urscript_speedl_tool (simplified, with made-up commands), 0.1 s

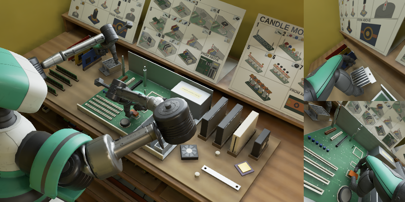R -64 986 1003, 0 100 0, 61 0 79, 6, tips 18 32 107, 18 60 108, 6 45 63, -10 43 57, -22 42 51. L -181 944 1319, 17 98 12, 61 0 -79, 79, tips 15 0 124, 24 -94 125, 6 -94 125, -10 -40 66, -22 -39 59. Base. Camera 1026, 0 68 74, 100 0 0

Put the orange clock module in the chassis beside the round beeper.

right: speedl(in_tool([0.001, 0.012, 0.015, 0.00, 0.00, 0.00]), a=5)
right: rq_move(255)
right: set_thumb([0.000, 0.000, 0.000])
right: set_index([0.000, 0.000, 0.000])
right: set_middle([0.000, 0.000, 0.000])
right: set_ring([0.000, 0.000, 0.000])
right: set_little([0.000, 0.000, 0.000])
left: speedl(in_tool([0.000, 0.000, 0.000, 0.00, 0.00, 0.00]), a=5)
left: rq_move(45)
left: set_thumb([0.000, 0.000, 0.000])
left: set_index([0.000, 0.000, 0.000])
left: set_middle([0.000, 0.000, 0.000])
left: set_ring([0.000, 0.000, 0.000])
left: set_little([0.000, 0.000, 0.000])
set_base([0.000, 0.000, 0.00])
